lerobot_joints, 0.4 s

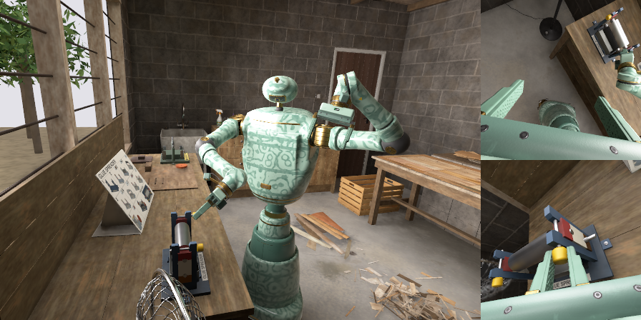R joints 83 2 -98 72 55 -103 -11, 640 -29 151, 79 -30 -54, -59 -64 -50, 20. L joints 103 71 -47 120 -132 143 1, 377 331 442, 40 -13 -91, 5 -99 16, 110. Torso joints 370. Base. Camera 1305 568 616, -82 -51 -27, -54 84 4
{"right_j1.pos": 83.0, "right_j2.pos": 2.3, "right_j3.pos": -98.1, "right_j4.pos": 71.5, "right_j5.pos": 55.2, "right_j6.pos": -102.6, "right_j7.pos": -10.7, "right_grip.pos": 18, "left_j1.pos": 102.5, "left_j2.pos": 71.1, "left_j3.pos": -46.9, "left_j4.pos": 119.7, "left_j5.pos": -131.9, "left_j6.pos": 143.0, "left_j7.pos": 0.7, "left_grip.pos": 100, "t1.pos": 369.5, "forward.pos": 0.0, "left.pos": 0.0, "turn_left.pos": 0.0}

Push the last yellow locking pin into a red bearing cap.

{"right_j1.pos": 83.4, "right_j2.pos": 3.4, "right_j3.pos": -98.3, "right_j4.pos": 70.0, "right_j5.pos": 54.2, "right_j6.pos": -100.5, "right_j7.pos": -12.2, "right_grip.pos": 0, "left_j1.pos": 102.7, "left_j2.pos": 70.5, "left_j3.pos": -47.2, "left_j4.pos": 119.7, "left_j5.pos": -132.2, "left_j6.pos": 143.2, "left_j7.pos": 1.0, "left_grip.pos": 100, "t1.pos": 369.7, "forward.pos": 0.0, "left.pos": -0.1, "turn_left.pos": 0.0}
